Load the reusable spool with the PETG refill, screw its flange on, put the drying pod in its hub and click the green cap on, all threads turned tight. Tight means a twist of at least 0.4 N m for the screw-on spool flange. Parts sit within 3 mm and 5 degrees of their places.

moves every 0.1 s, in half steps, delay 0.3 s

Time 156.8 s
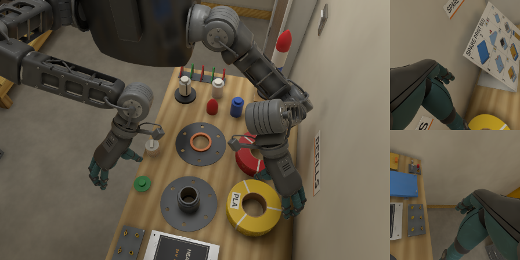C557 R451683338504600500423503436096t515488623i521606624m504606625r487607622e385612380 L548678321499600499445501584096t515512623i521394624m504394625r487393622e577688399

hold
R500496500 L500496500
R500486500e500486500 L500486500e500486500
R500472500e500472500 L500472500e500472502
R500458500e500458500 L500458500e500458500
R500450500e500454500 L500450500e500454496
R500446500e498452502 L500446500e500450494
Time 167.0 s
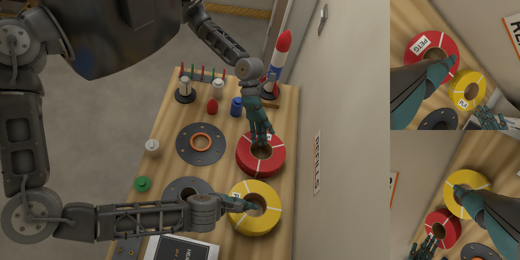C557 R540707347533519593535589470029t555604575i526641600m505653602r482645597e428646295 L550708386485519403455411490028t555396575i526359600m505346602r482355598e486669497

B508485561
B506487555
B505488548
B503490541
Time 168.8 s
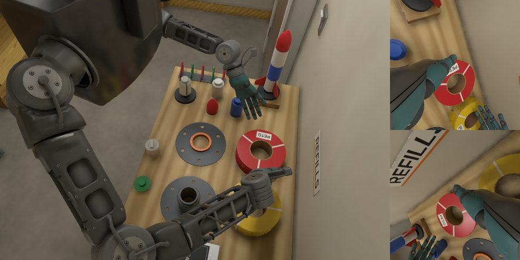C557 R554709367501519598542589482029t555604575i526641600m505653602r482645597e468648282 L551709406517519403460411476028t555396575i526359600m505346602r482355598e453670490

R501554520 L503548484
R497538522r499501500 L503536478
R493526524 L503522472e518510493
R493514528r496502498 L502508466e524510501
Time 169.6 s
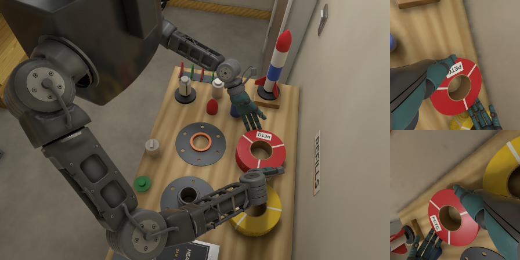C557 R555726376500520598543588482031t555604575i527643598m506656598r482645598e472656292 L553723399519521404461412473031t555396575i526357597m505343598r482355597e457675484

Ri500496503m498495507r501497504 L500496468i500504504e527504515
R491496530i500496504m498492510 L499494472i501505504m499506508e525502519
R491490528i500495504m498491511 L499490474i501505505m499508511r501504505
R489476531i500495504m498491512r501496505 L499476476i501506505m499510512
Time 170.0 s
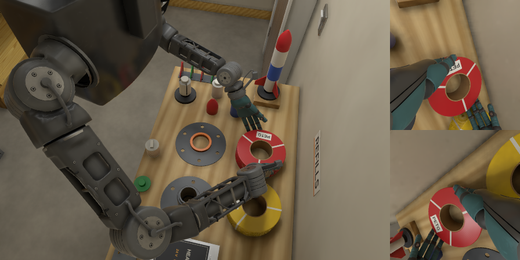C557 R555726379502524597543587477035t555604575i527647593m505660593r481648593e473655292 L554724396522526406462413467034t555396575i527353593m505340593r482352593e458676482

R489460531i501495503m497490512e500496498 L499460476i500507507m499511514
R493438530i501495505r503495506e504484490 L501440476i500509509m499513515r502508510
R497422528m499487515 L503424476i501508509m499514517
R495412528i501494508r504493508 L503414478i501508510m499515518r503509511
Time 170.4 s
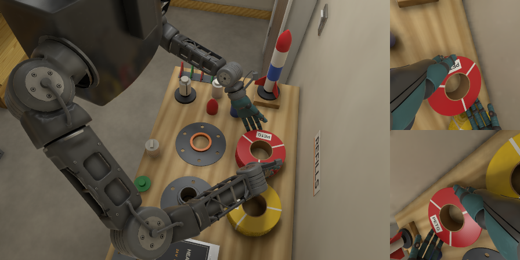C557 R554725379501525597543588477035t555604575i526646592m504660594r480648593e474653291 L554722395521526406463413468035t555396575i527352590m504339591r481350591e459676483

R493410530i502493508m499484518r504493509 L501412476m499516518
R495424530i502493509m499482520r505492510 L501424476i501508510m500517519r503509510
R494442532i501492509m499481521r505491510 L501442476i501508510m500517519r503509511
R492466532514492499500i501492509m499479521r505489512 L501464476i501509510m500518520r503510511
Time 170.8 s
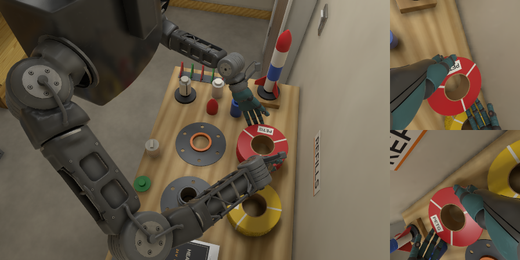C557 R554711379501525597542588477035t555604575i526647591m504660592r480649592e474646285 L554709395521526406463413468034t555396575i527354592m504340593r481352593e459675484

Ri501492510m499478522 Li501509510m499519520
Ri501492509m499478522r505490511 Li501510511m499520521r503509509
Ri501493509m499478522r506490511 Li501510511m499521521r504509510
Ri501493508m499477522r506490511 Li501508509m499522522r504510510
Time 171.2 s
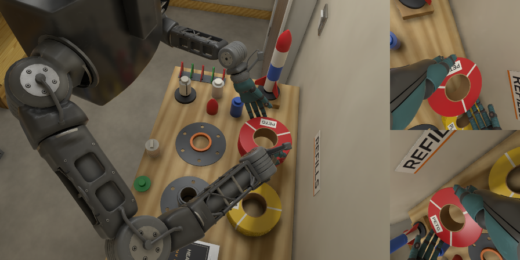C557 R555703378502526597543587476033t555604575i527645594m504658595r481647595e474643283 L554701396521527406463413467033t555396575i527355594m505342596r481354596e459675484

R490488537m499477522r506489511 L499488472i500508509m499523522r504510510
R482488533i500492508m498476522 L492488466i500509509m499524522
R471488527518494499500i499492509m498476523 L482488461482508497500i500509509m499524522
R457488518518496499500m498475523r505489511e471510485 L467488450480510497500m499525523r504509509
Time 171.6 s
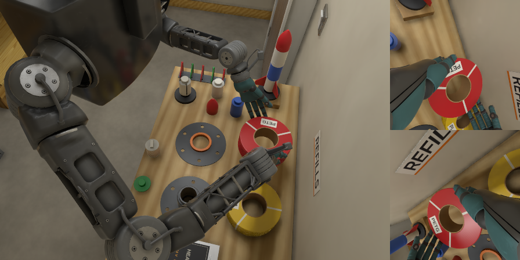C557 R554703378502526596543587475032t555604575i528644595m505657597r482646596e474643283 L554701396521527406463413466031t555396575i527356596m505343598r482355597e459675484

R444488511518496501500m498474523 L455488440480512497500i500508509m499526523e490496504
R430488497518498501500m498475522r506490510 L440488427480514497500e495492514
R416490492518498501500m498475522r506490510 L428488419480516497500e495490514
R405490487518500499500m498475523 L418488414480518499500m499527523e488492505
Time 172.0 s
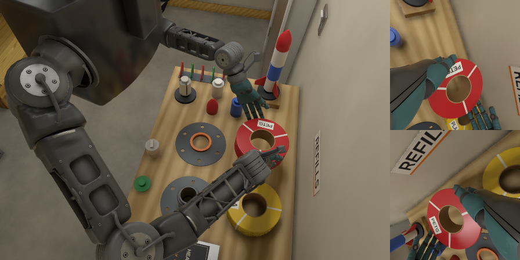C557 R549703374504527596542587474032t555604575i528644597m505657598r482645597e469641278 L548701392520527406462413467031t555396575i527356597m505344599r482356598e456674483

R403490485518500499500i499493507m498474523 L414488412480516499500i499507508e496494508
R401490483518500499500m498473523 L414488412480516499500m499528524e494496504
R403490485520498499500m498472524 L414488412480518499500m499529524r504507508e500498504
R403490485520498499500i498493507m498471524 L412488412480518499500i499508508e504500502
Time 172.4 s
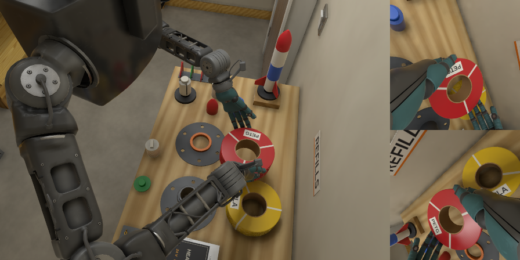C557 R531703361511527596541586470031t555604575i527643597m505656599r482645598e452637269 L531701380514528405460414469031t555396575i527356597m505344599r482356599e452672483

R405488487520500499500m498470524 L414486412478518499500i499507507m499530524r504507507e514504503
R403488489520500499500i498494506 L412488412478516501500i499508507r504509508e514508499
R405490489520500499500m498470524r507491509 L412488412478516501500i499507506r504507506e520512495
R409490490518498497500 L414488414478516501500i499507506m499531524r504506506e520514491
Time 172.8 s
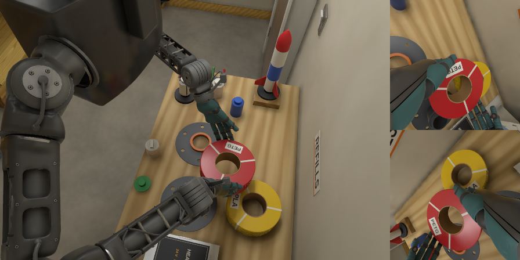C557 R515703351516527595539587468031t555604575i527643598m505656599r482644598e432631263 L516701370508528404458414471030t555396575i527357597m504345600r482356599e449671482

R416490494518498495500r507492509 L418486416478516501500e509512484
R430490501518498495500r507492508 L428486423478516501500i499508508
R444490509 L439486431478514501500i500509508r504506506
R463490520516494495500i499495505r507490509 L455486444478512501500r505505505
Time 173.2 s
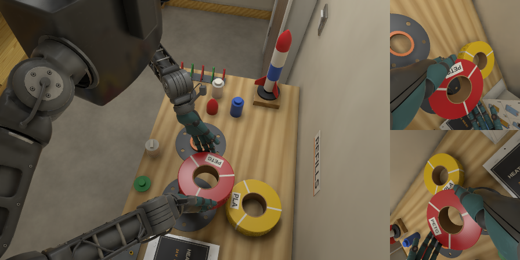C557 R495703338523526594536587467031t555604575i527643598m505656599r482644598e412620262 L498701357502528404457414473030t555396575i527357597m504345600r482356598e447672479

R477492529r507492507 L468488454
R492494538 L480486461478510503500i499508508
hold
Rm498469525r507492508 L493486470i499507508r504504504
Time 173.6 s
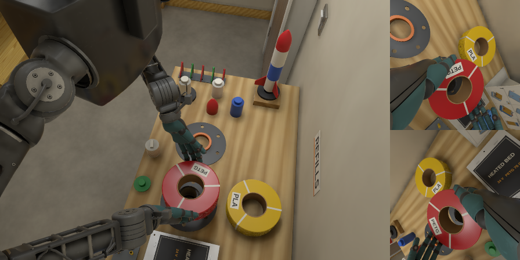C557 R488703333525526593536587466031t555604575i527643598m504655599r482644598e403613264 L492701353500529404456414475029t555396575i527358598m504345600r482357599e443671474

R504492548 Lr504503504
Lr504503503
R504494550r507493508 L493490472i500506507m499530524r504503503
R505498552i499496505 L493494474
R503506554 L491502476r504503503
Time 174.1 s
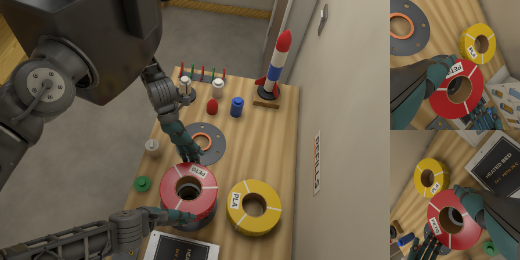C557 R487703333525526593536587466031t555604575i526643597m504656599r482644598e402613264 L491701352499528404456414475030t555396575i526357598m504345600r483356599e443671474

R503514554 L491508478i500505506r504503503
R503520552r507492508 L491516478
R504522550i500496504 L495518476i500506506
R506524548516492497500 L495522472i500507507e533514510
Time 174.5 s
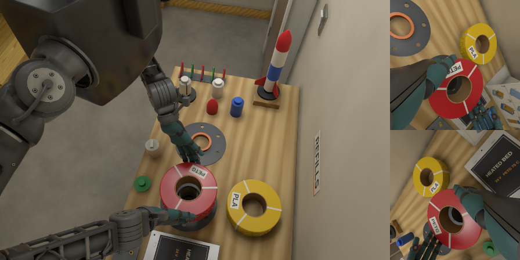C557 R486706334525526593536587466031t555604575i526643597m504656599r482645598e403615264 L490704353499528404456414475031t555396575i527356597m504344599r483355598e443671475

R508528548 L493524472i500506506r503503503e534516508
R508532548r508493507 L493528472e532516506
R506534550 L495530474i500506506m500531525r502503504
R506532548r507493506 L497530472i500507506
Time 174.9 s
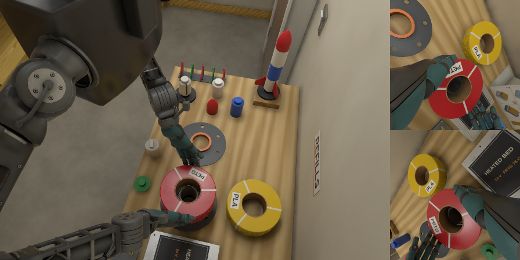C557 R486713334525526593535587466031t555604575i526643597m504656599r482644598e407619263 L490711353498528404456414476031t555396575i527356597m504344599r483356598e445671476

R508530548 L495530472
R508524548r507494505 L495524472r502503503
R508516550516492497500m499469525r506494506 L495514472i500508507r502502503
R508506548i500497503r505493507 L497504472
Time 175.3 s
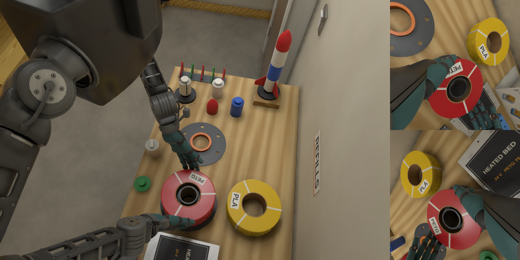C557 R486723334525526593536587466031t555604575i527643597m504656599r484644598e411624263 L490720353498528404456413476030t555396575i526357597m504344599r483355598e446672476

R506498548 L495496472i501507507r502502502
L495494472i501506507r501502502
R504494550r503493507 L493492472
Li499506507r500501501
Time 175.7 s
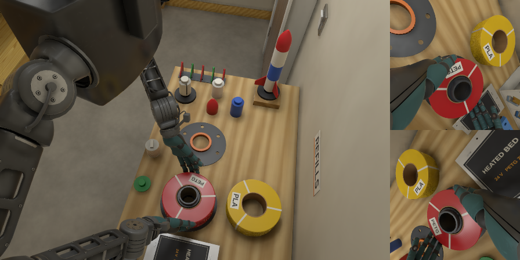C557 R487726334525526593537586466030t555604575i527642598m505655600r485644598e412627264 L491723353498528404456414476029t555396575i527358597m505345600r484356599e446673476

Ri498498502m497469524r501494506 L491490470478506503500r499501500
Li499505506
Rr500494506 Li499504505r498500499
Ri498499502m497470523 L493490472r498500499
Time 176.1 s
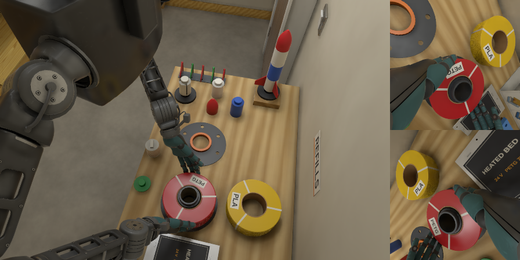C557 R487726334526526593537586466030t555604575i528642598m505655600r485643599e413627264 L491724353499528404456414475029t555396575i528358598m505346601r484357600e446673475

R504492550i498500501r500495506 L493490474i498504504m498530523r498500499
R506492538r500495505 L497490484i498505505r498500498
R509492522r500496504 L502490498r498499497e544510534
R512488495i500500499r501498503 L513488521i500503503m500529522r499498495e553504553
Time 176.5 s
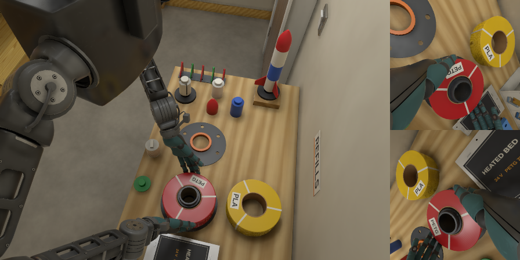C557 R487726334526526593537586466030t555604575i526642598m504654601r484643599e413627264 L491723353499528404455414475029t555396575i527358598m504346601r483357600e446672475

R513480473i501501498m499472521r501499502 L520482539r500496494e551494568
R506460464m501475517r499503497 L516464543i501497497e535484566
R498440466m502481511 L506448538i501495495m503519511r501499500e517478557
R487420477m502494504r499504495 L491432528494502500500m502508505e498476544
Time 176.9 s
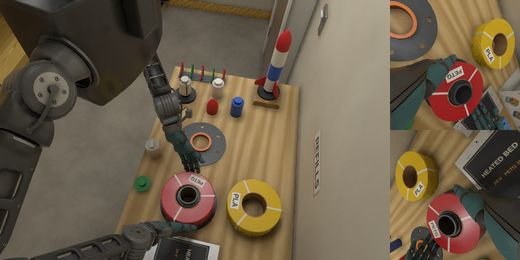C557 R488724329523523594537588469023t555604575i526642598m501641614r484641603e410627264 L493722359497524403456412480020t555396575i526362602m502360614r482356598e451672484

R485412483m502516490 L485424519498502498500i500498497m501483490e483476529
R485422489m502525483 L485436511504502494500m500475484r500501501e475480511
R490440492m501522483 L490460508511500489500m500479484e474484499
R496464494502502500500m501513488 L500488508519500483500m500490490e475492487
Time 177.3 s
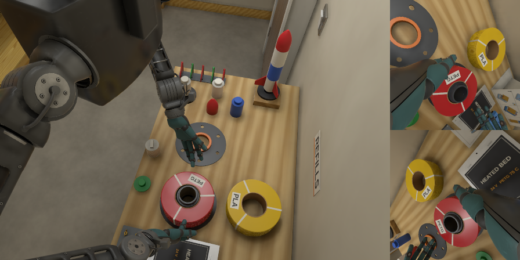C557 R486708323522520596538589473020t555604575i526643597m503634618r483644598e403616264 L492707366495521402455412484019t555396575i527357598m505366619r482355597e451667492

R500484492m500506493 L506510508525502479500m500495494e475498477
R502494494500504500500 L510524508529502477500m500495494e477504471
R502496494m500502498 L510526508529502477500m500496496
R502498494500504500500 L508528506529502477500
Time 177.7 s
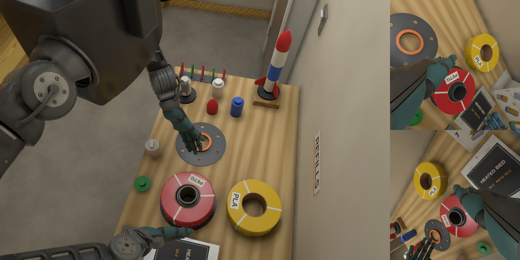C557 R485701322523519595537589473029t555604575i526643597m504652604r483645598e399609265 L492706367498533406446420473027t555396575i526357597m504351606r482355597e446665490

R504498492 L508528506529502475500e499514476
R502498492500504500500 L508528506531500474500e517522481
R502498494500504498500 L510526506531500474500e515520479
R502498494 L510526506529502477500
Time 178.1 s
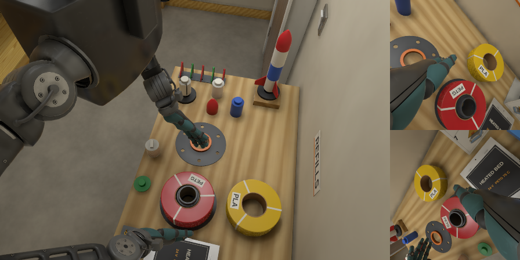C557 R485701320525519595537589472030t555604575i526643597m504654601r483645598e399609265 L494712369504552415434437459029t555396575i526357597m504347602r482355597e443667484

R502500494500504500500 L508528510529504481500
R502498494 L511528519531506484500e517516487
R502498494500504500500 L511528529534508490500e536522498
R502498492 L516530539536510496500e536518504
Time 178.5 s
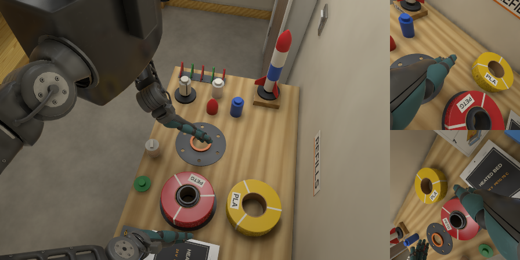C557 R486700319528519594537588471030t555604575i526643597m504654602r483645598e398608265 L496718371513567427424460449029t555396575i526357597m504347602r482355597e445670480

R502498494500504500500 L516528543536512502500
R502498492 L516528547536512504500
R502498494500504500500 L516528549536512504500
R502498494 L518528547538512504500
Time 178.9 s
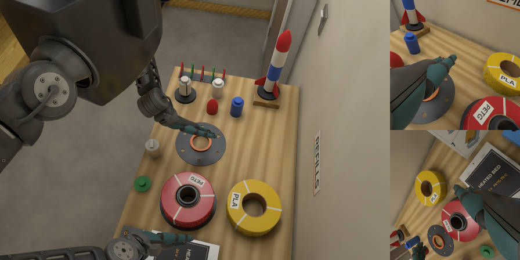C557 R486700317530519593536589470030t555604575i526643597m504654602r483645598e398607265 L499726380511585448419477446029t555396575i526357597m504347602r482355597e451673480

R502498494500504500500 L516530545538512504500
R502498494 L516530545536512504500
R502498494500502500500 L514530547536512504500e522510499
R502498494500502500500 L516528545534512502500
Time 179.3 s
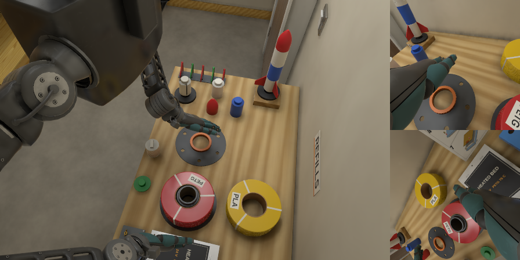C557 R487700316532519593535589469030t555604575i526643597m504654602r483645598e397607266 L502731390505595468415487448029t555396575i526357597m504347602r482355597e453675480

R502496494500504500500 L516526541532510502500
R500498496 L510520532526508503500
L507514520518506501500
R500500498 L504508510
